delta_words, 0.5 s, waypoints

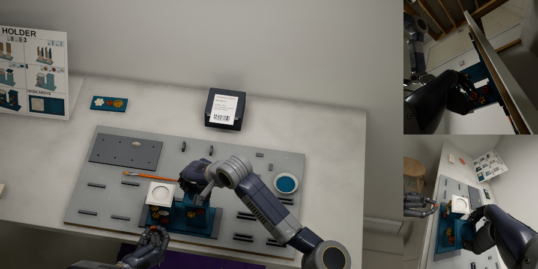R -40 1435 840, 0 100 0, -76 0 65, 42, tips 15 19 124, 24 76 125, 6 75 125, -10 40 66, -21 39 59. L -159 1534 772, 6 16 99, -99 14 4, 15, tips 15 -31 125, 24 -61 125, 6 -61 125, -9 -40 59, -20 -38 54. Base. Camera 1621, -1 81 58, 100 2 0

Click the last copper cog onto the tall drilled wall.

R right 2 down 9 near 1 tipaway 0 open 2t503498501i499499501m500501501r500500500l500500500 L right 108 down 1 near 1 tipaway 9 cw 8 tipleft 6 close 15t501490498i499506498m500504498r500500500l501500500 B500500500
